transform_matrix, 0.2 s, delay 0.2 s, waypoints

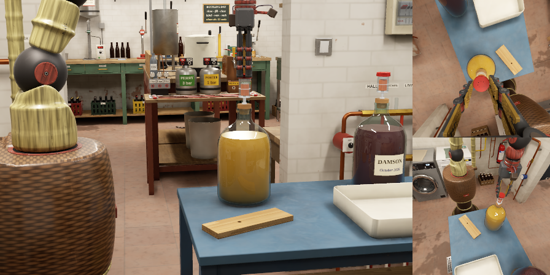R 619 118 405, 0 0 -100, -41 -91 0, 39. Camera 32 -1399 527, 29 94 -20, 96 -29 -1
matrix: 0.910 -0.415 -0.004 0.619 -0.415 -0.910 -0.002 0.118 -0.003 0.003 -1.000 0.405; gripper: 0.039

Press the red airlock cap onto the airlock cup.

matrix: 0.910 -0.415 -0.004 0.619 -0.415 -0.910 -0.002 0.117 -0.003 0.003 -1.000 0.400; gripper: 0.030
